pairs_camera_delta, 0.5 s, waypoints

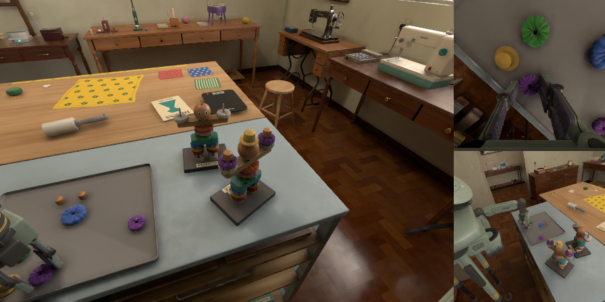R -379 243 431, 0 77 64, 37 -60 71, 39. Base. Camera 1338, 0 -77 -64

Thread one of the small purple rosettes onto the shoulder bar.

position x=+7 y=-26 z=-15 grip=-13 | base forward=+0 left=+0 turn_left=+0.0
